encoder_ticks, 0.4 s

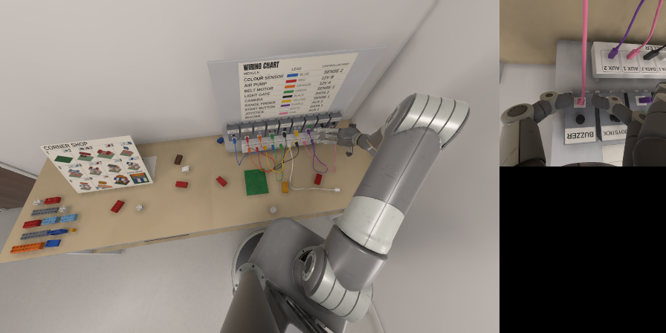R joints -5 53 -12 96 -63 -54 -27, 771 135 179, 51 60 -61, -73 68 7, 29, tips 0 -28 158, 30 124 158, 0 24 160, -30 125 157. Torso joints 853. Base. Head 33 62. Camera -6 192 923, 39 26 -88, 54 -84 0
1986,2654,1917,3137,1328,1431,1737,29,0,-28,158,30,124,158,0,24,160,-30,125,157,853,0,0,2048,2423,2753

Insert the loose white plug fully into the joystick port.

1988,2647,1915,3146,1326,1428,1737,28,0,-27,157,30,125,157,0,24,160,-30,125,157,853,0,0,2048,2423,2753
